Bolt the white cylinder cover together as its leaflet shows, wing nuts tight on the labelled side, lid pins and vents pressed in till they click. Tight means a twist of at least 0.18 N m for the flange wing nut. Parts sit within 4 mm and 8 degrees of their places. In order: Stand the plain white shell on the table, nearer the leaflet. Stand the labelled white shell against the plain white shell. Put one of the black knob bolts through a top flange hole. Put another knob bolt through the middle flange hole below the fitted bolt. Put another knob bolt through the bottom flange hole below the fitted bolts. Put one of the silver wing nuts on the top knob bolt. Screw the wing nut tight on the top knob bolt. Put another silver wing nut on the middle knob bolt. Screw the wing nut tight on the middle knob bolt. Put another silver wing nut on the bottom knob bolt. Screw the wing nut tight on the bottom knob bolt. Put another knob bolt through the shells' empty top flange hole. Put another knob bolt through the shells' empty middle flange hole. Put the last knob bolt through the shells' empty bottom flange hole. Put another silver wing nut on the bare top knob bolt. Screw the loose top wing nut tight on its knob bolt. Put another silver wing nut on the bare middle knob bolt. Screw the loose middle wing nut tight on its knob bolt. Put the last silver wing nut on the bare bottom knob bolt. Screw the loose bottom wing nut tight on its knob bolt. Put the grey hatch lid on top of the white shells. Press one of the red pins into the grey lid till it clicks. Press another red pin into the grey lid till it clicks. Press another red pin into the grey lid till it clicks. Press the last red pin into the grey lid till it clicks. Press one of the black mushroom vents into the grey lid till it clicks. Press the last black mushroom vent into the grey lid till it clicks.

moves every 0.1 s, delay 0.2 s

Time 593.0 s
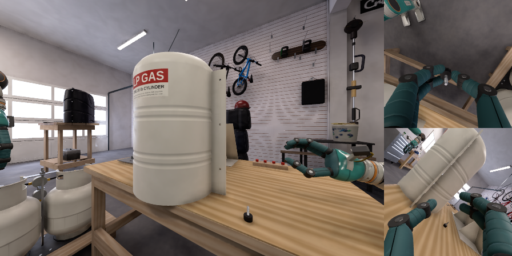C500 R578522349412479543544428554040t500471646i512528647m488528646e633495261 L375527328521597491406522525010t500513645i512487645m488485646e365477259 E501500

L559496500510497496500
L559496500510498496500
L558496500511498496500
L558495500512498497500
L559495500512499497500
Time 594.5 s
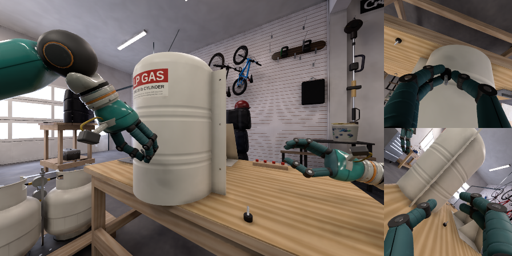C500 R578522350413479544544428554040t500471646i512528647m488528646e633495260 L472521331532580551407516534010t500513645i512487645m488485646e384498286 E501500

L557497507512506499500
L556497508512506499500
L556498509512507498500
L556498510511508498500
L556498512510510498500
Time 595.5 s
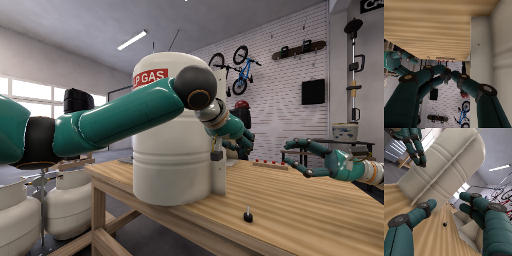C500 R578522350413479544544428554040t500471646i512528647m488528646e633495260 L536517342554551567422502562010t500513645i512487645m488485646e432509307 E501500

L540501519504514496500
L532501517503512496500
L521501513501508497500
L511500509500505498500
hold
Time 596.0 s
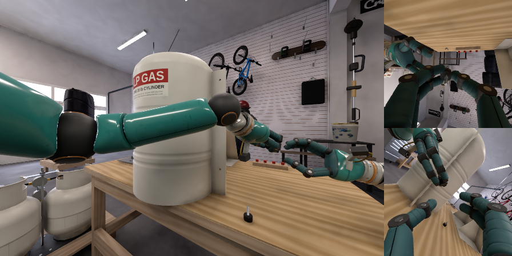C500 R578522350413479544544428554040t500471646i512528647m488528646e633495260 L561518351573541555440500580010t500513645i512487645m488485646e445506308 E501500

hold
L499500501
hold
R499499501499500500500t500502499i500498499m500499500
R496497502498501499500t500506499i500495499m500497500
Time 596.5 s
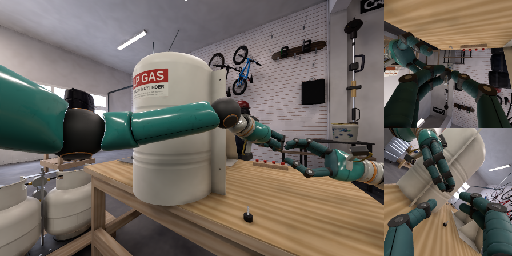C500 R578522350413479544544428554040t500471646i512528647m488528646e633495260 L564518353576540551444501583010t500513645i512487645m488485646e447505309 E501500

R492495504498501498500t500502500i500499500m500499500
R488493506498501497500t500504499i500497499m500497499
R486493507497502497500t500498500i500501500m500499500
R487495507498501498500
R488496506499500499500m500501501
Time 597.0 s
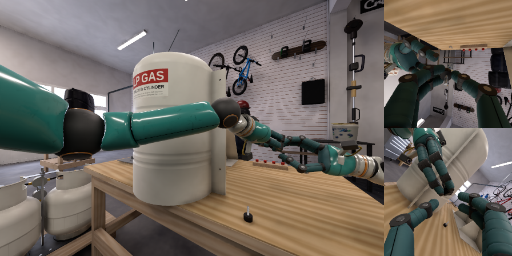C500 R573520352413483546543429556032t500475645i512525646m488526646e634493261 L564518353576540551444501583010t500513645i512487645m488485646e447505309 E501500

R491498505
R494499503
hold
hold
hold
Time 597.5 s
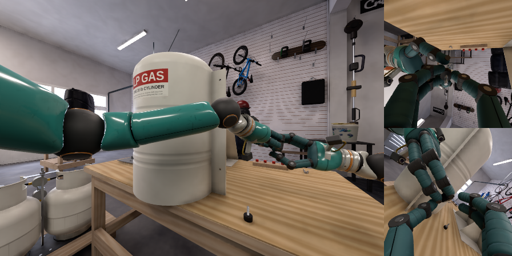C500 R569518354413485546542429557036t500473645i512526646m488526647e633492262 L564518353576540551444501583010t500513645i512487645m488485646e447505309 E501500

R500500500t500504501i500496501m500494500 Lt500472485m500524489
hold
R499501500t500504500i500495500m500494500
Rt500506500i500494500m500494500
Rt500506500i500494500m500494500
Rt500506500i500494500m500494500
Rt500506500i500499500m500494500
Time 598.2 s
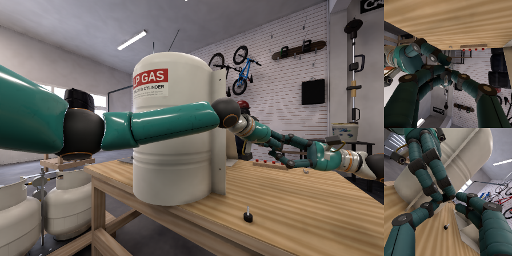C500 R568519354413485546542429557025t500478646i512520647m488520647e633493262 L564518353576540551444501583010t500513645i512487645m488485646e447505309 E501500

Rt500507499m500494499
Rt500508499m500494500
R500499501t500508499m500495500
Rt500508499i500498499m500495500
Rt500509499m500495500
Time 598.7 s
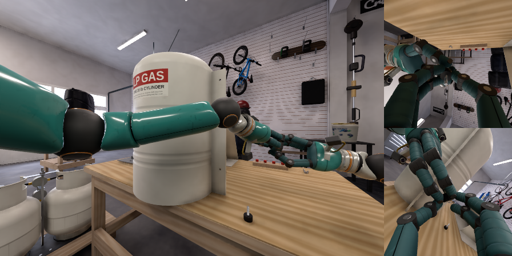C500 R568519354413485546542429557015t500483647i512519648m488511647e633493262 L564517353576540551444501583010t500513645i512487645m488485646e447505309 E501500

Rt500509498
Rt500510498
Rt500513494i500491497m500494497 Lt500479489i500516493m500519492
Rt500523488i500483494m500487493 Lt500492497i500506498m500507498
Rt500532480i500474489m500480488 Lt500501500i500499500m500499500
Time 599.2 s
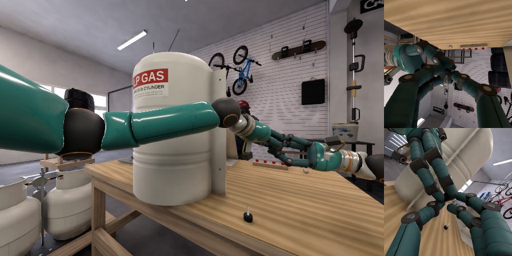C500 R568519354413485546542429557009t500486648i512520647m488504647e633493262 L564517353576539551444501583010t500513645i512487645m488485646e447505309 E501500

Rt500531480i500473488 Lt500502500i500498500m500498500
Rt500529482i500472488 Lt500503500i500498500m500497500
Lt500504499i500497499m500497499
Rt500526484 Lt500509500i500492500m500492500
Ri500471487 Li500491500m500491500
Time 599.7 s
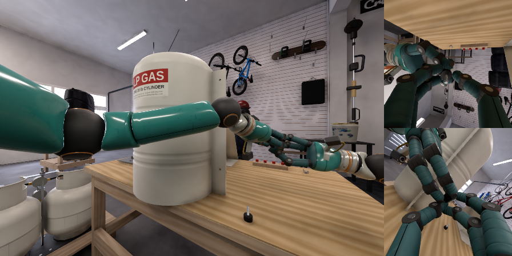C500 R568519355413485547542429557000t500492644i512520647m488495642e633493262 L564517353576539551444501583018t500517646i512483646m488481646e447505309 E501500

Li500491501
Li500492501m500500501
Li500493501m500503500
Rt500524486i500473488m500490494 Li500495501m500503500
Rt500518491i500477491m500494497 L500500500
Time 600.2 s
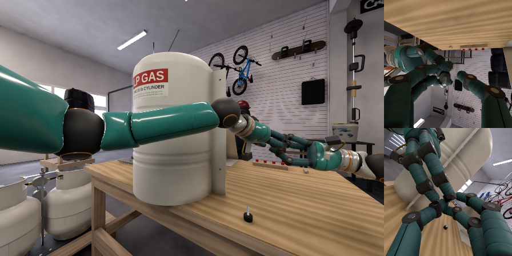C500 R568518355413485546542429557000t500492644i512520647m488495642e633493262 L564518353576540551444501583035t500525646i512473646m488474647e447505309 E501500

Rt500512494i500482493m500498499 L497498498i500500501
Rt500510496i500484494m500499500 L492496495i500503500
Rt500511495 L487493491i500506500
L484492490
L487493491
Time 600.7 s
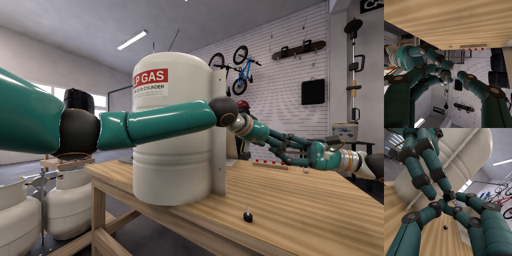C500 R568518355413485546542429557001t500491645i512520647m488497643e633493262 L562517352576540551444501583034t500525646i512472647m488476647e445505309 E501500

L491495494
L496498497
hold
L500500500
hold
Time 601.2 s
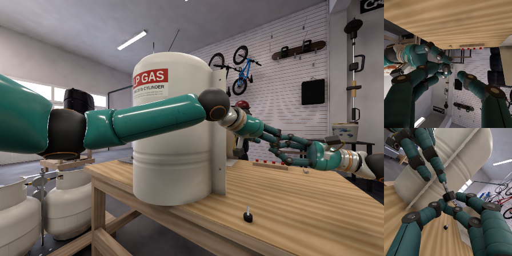C500 R568518355413485546542429557001t500491645i512520647m488497643e633493262 L557514348576540551444501583032t500525646i512476647m488476647e439505309 E501500

hold
hold
hold
L500500501
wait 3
R498495503502499500500 L502495497499498498500t500494500i500505500m500505500
R495488507504497500500 L505490493497494495500
R490478512506495500500 L507483490495489491500i500505500m500505500
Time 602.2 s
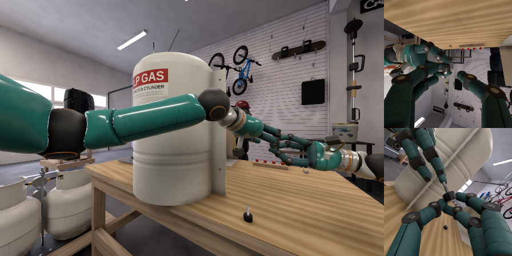C500 R568519355413485547542429557001t500491645i512520647m488497643e633493262 L557514348576540551444501583032t500525646i512476647m488476647e439505309 E501500

R486469517509493500500 L507477487494485488500t500496499i500503499m500503499
R481461522511490499500 L504472486492482483500t500491497i500507498m500507498
R477455524512489498500t500511496i500483494 L501470488491479479500t500501500i500501500m500501500e530520486
R475452523511489497500 L496473492491478477500t500503501e529520485
R474452521510489495500 L492475495492479476500
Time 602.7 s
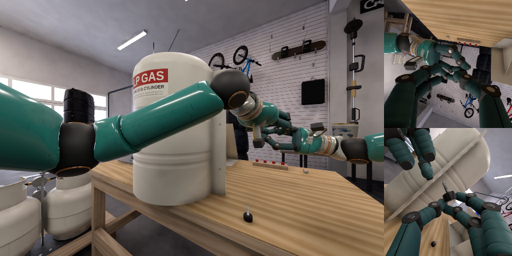C500 R562505362408480533535421551001t500491645i512520647m488497643e628493272 L559503343570531564429522567017t500516645i512483646m488483646e449513305 E501500

R471452520508490494500 L487478499493480475500
R470451517506491493500 L482479502493481475500
R469454514505491492500 L478482506494482474500
R469455511503492492500 L475484508495482473500
R473464507502494493500 L472486511495483473500
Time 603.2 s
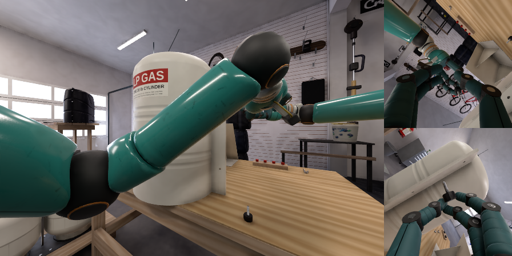C500 R547478373402486510518411541001t500490646i512520647m488497643e612484292 L553489341551515585429563531020t500519646i512482646m488482646e463523296 E501500

R479472503501496494500 L469487513496484472500e508511486
R487483501500498496500 L467489515497484473500e505509488
R493491499t500512495i500482493 L465490516497484473500e506508489
L467492516498486475500e506506491
R500499500500500500500 L472494514498488480500e505504494
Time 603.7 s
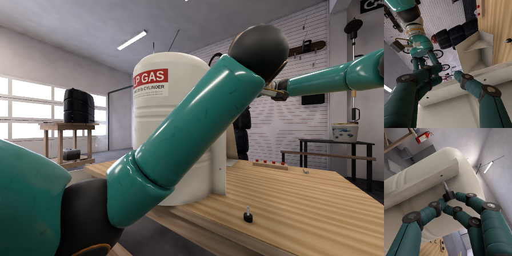C500 R534461375400498499502408539001t500490646i512520647m488497643e598472302 L537481348525503597466594506020t500519646i512482646m488482646e468531288 E501500

L479495511499491485500
L487497507500495491500
L493499503500498496500
hold
hold
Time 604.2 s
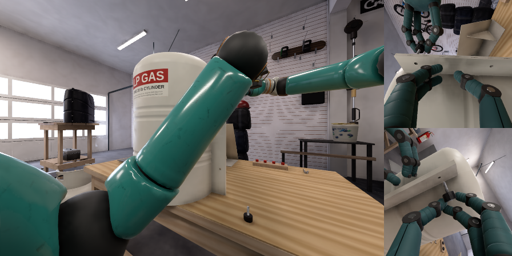C500 R533460375400498499501408539001t500490646i512520647m488497643e598471302 L523477355506500600499600500020t500519646i512482646m488482646e470533285 E501500

hold
R498502499501499500500 L501500502
R496503497501499499500 L502499504
R495502497 L502499506
R497500497501500500500 L502500505
R499500498 L502500504
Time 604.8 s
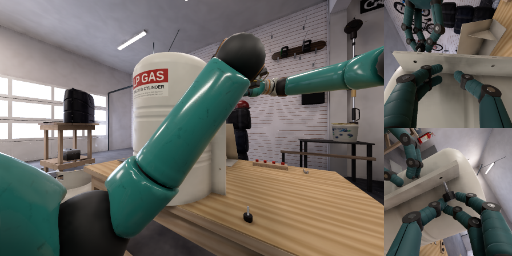C500 R532461375400499498501408538001t500490646i512520647m488497643e598472302 L522477356506500600500600500020t500519646i512482646m488482646e471533285 E501500

hold
L501500501
hold
hold
hold
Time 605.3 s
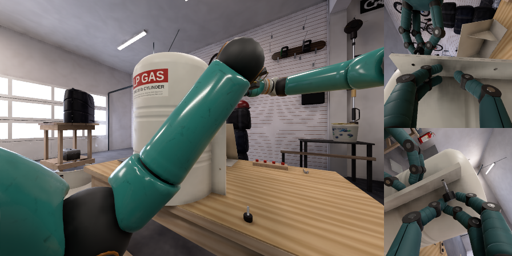C500 R531461374400499498501407537001t500490646i512520647m488497643e599472301 L523477358506500600500600500020t500519646i512482646m488482646e471532285 E501500

R499500499
R499501498
R499501497
R498500497
R498500497
R498500497
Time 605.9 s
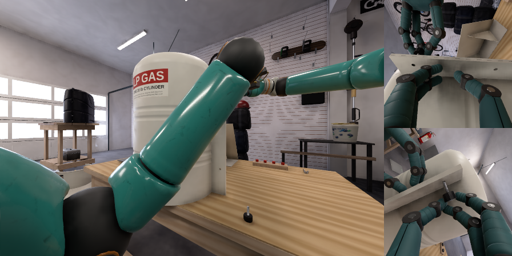C500 R531461373400499498501407537001t500490646i512520647m488497643e600472301 L523477358506500600500600500020t500519646i512482646m488482646e471532285 E501500

hold
hold
hold
R499500498e502496499
R498500496
R497500494
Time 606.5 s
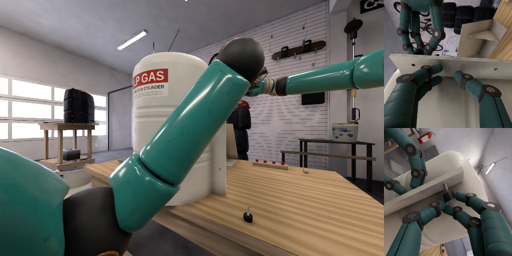C500 R530461372400499498501407538001t500490646i512520647m488497643e602472300 L523477358506500600500600500020t500519646i512482646m488482646e471532285 E501500

R496501493
R496500494
R497499495
hold
R500500499
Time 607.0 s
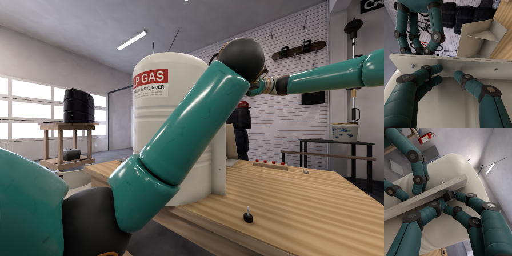C500 R528461369400499498501407538001t500490646i512520647m488497643e605472298 L523477358506500600500600500020t500519646i512482646m488482646e471532285 E501500

hold
hold
Rt500509497i500486495m500498499
Rt500503499i500495499m500499500
Rt500499500i500501500m500501500
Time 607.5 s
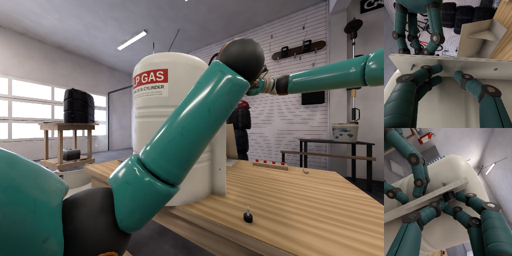C500 R528461368400499498501407538001t500490646i512520647m488497643e606472297 L523477358506500600500600500020t500519646i512482646m488482646e471532285 E501500

Rt500498499i500502500m500502500
Rt500497499i500503499m500504500
Rt500496500i500504500m500505501
Rt500489500i500510500m500520503
Ri500506500m500520503
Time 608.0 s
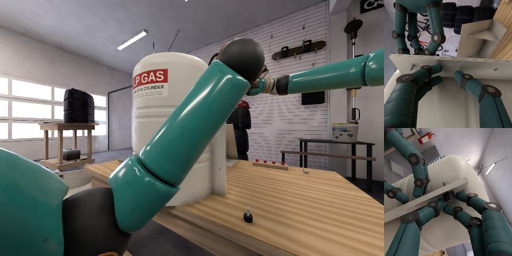C500 R528461368400499498501407538006t500487646i512522647m488498643e606472298 L523477358506500600500600500020t500519646i512482646m488482646e471532285 E501500

Ri500501500m500516502
Rt500495500i500496500m500509501
Ri500494500
Rt500496500i500495500
R500500500
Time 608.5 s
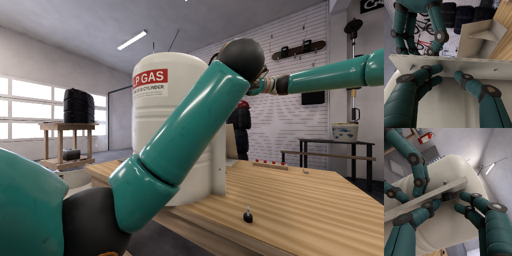C500 R528461368400499498501407537028t500479645i512527647m488520646e605472297 L523477358506500600500600500020t500519646i512482646m488482646e471532285 E501500

Ri500498500
Rt500497501
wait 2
R503500500t500491501i500506500m500506500 L499500496t500507500i500493500m500493500
R507500500t500490501 L499500491
R513501500t500491501m500505500 L499501486500502499500i500494500
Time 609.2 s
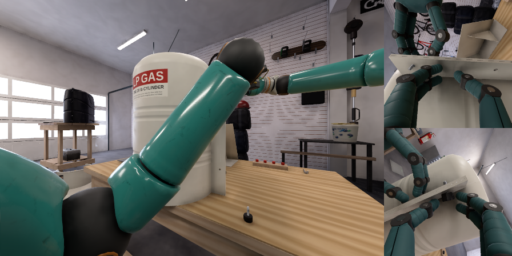C500 R528461368400499498501407537028t500476645i512522647m488522646e605471298 L523477358506500600500600500020t500519646i512482646m488482646e471532285 E501500

R519502500t500495500 L499503481501505497500
R524508500499500501500t500502500 L499505478502510493500
R527516497498501502500t500504499 L499507478503515490500e477522487
R529525493497502504500 L497509480503520489500e465523489
R529533490496502506500t500503500 L496509481501525489500e456520490
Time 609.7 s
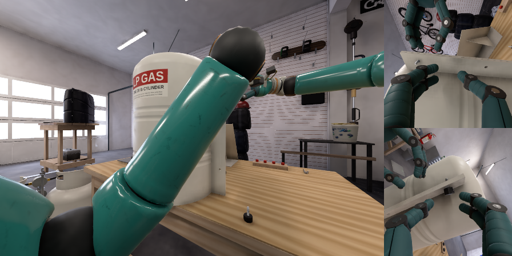C500 R537463368400498498501408538044t500466646i512528647m488528647e607472296 L523479349514498599506600501033t500526646i512475647m488476646e468538281 E501500

R528540487496503507500 L496508482498527492500e453512497
R528544485495505507500t500501500 L496507484495527497500
R529547485494507507500 L497508486492525502500
R528546485493508507500 L498508487490522505500
R528546484492509506500 L499511488486520509500
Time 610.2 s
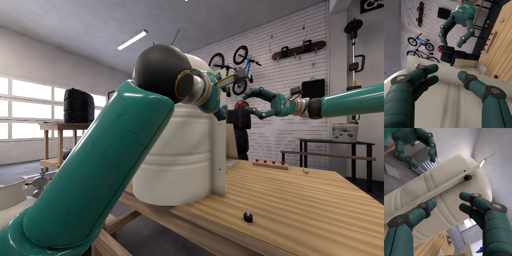C500 R552481363401488505513411545040t500471646i512528647m488528647e619483286 L522483339555495583521598492034t500526646i512475647m488476646e446545278 E501500

R528546484492510506500 L501515489483518513500
R528545485492511505500e514510475 L504519491480515517500
R527544485492512504500e513506475 L506523493478512519500
R524539486493512503500 L508527494476508521500
R518532488494510502500 L510531496476505523500
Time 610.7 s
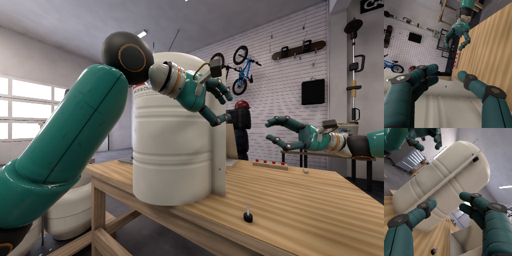C500 R568507355406478526532421553040t500471645i512528647m488528647e629492270 L523491332578528556495592461034t500526646i512475647m488475646e431534291 E501500

R513521492495507501500 L512534498477501524500
R508514495497504501500 L513538500478497525500
R504507498 L516543501479494525500e525468517
L518546502480492525500e521462518
L517549505482489524500e526463514
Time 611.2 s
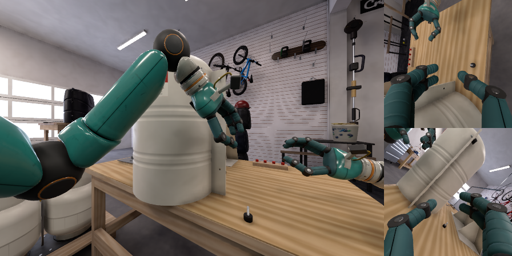C500 R577522350413478543544428554040t500471645i512528647m488528647e633494262 L528511329557577527459556428034t500526646i512475647m488475646e442518303 E501500

L518550507485488523500e538476505
L517546507488489521500e544487497
L514540505491490517500
L509528504495493512500
L505517502497496507500
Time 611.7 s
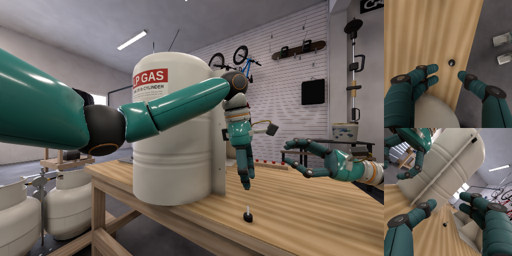C500 R578522350413478543545429554040t500471645i512528647m488528647e633494262 L536537331513599505460510409034t500526646i512475647m488475646e460503308 E501500

L503508501499498503500
hold
hold
hold
L498503500
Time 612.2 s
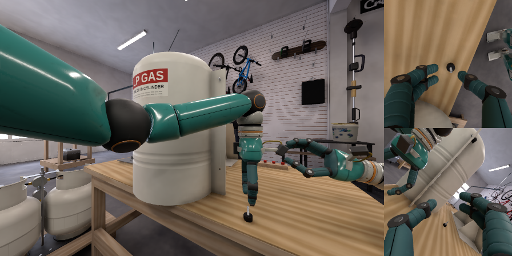C500 R578522350413478543544429554040t500471645i512528647m488528647e633494262 L538546332500600500467500406034t500526646i512475647m488475646e470501305 E501500

L496506499t500495498i500504499m500503499
L495510497t500498500i500502500m500502500
L494513497t500494498i500505499m500504499
L496515498t500501501i500500501m500499501
L498516499m500499501
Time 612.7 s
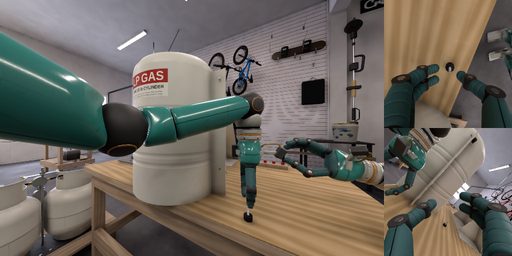C500 R578522350413478543544429554040t500471645i512528647m488528647e633494262 L537548331500600500467500406029t500523645i512477646m488477646e468503305 E501500

L500517499
L500516500
L500512500
L500508500
L500504500
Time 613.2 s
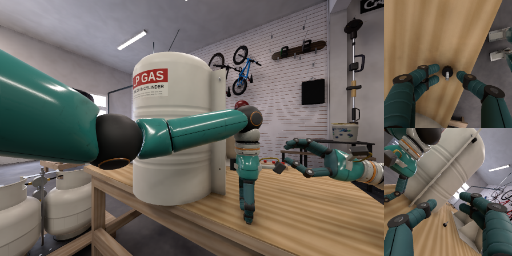C500 R578522350413478543544429554040t500471645i512528647m488528647e633494262 L536557330500600500466500406030t500524646i512477647m488477647e466508304 E501500

hold
Li500500499
hold
Lt500496500i500505500m500505500
L500501500t500495500i500504500
L500499500i500504500m500505500
Lt500495500i500505500m500505500
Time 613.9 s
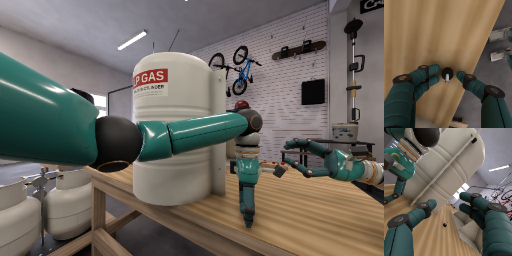C500 R578522350413478543544428554040t500471645i512528647m488528647e633494262 L536558330500600500466500406027t500523645i512479647m488478647e467509303 E501500

Lt500495500m500505500
Lt500495500i500505500m500505500
Lt500498500i500505500m500505500
Lt500495498i500504498m500504498
Lt500483492i500512494m500513494
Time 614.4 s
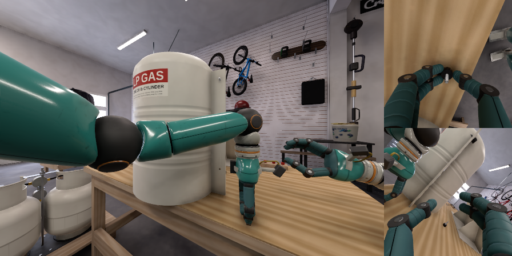C500 R578522350413478543544429554040t500471645i512528647m488528647e633494262 L536558330500600500466500406015t500517646i512484647m488485647e466509303 E501500

Lt500472485i500520490m500520490
L500499500t500470483i500522490m500522490
L500498500i500522490m500522490
L500495500t500472484
L500491500i500523489m500522489
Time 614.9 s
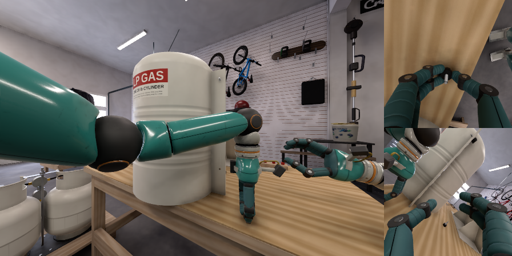C500 R578522350413478543544429554040t500471645i512528647m488528647e633494262 L536558330500600500467500406010t500514644i512486646m488487646e466509303 E501500

L500487500
L500482500
L500478500
L500481500
L500488500
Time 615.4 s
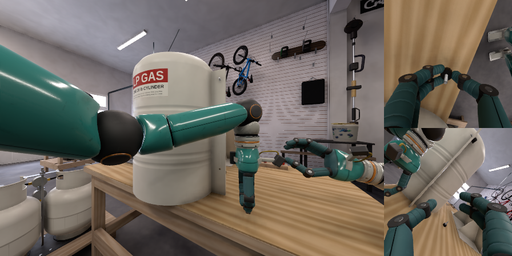C500 R578522350413478543544429554040t500471645i512528647m488528647e633494262 L536551330500600500467500406010t500514644i512486646m488487646e466506304 E501500

L500494500
hold
hold
L503497502501498497500
L506493504502495493500
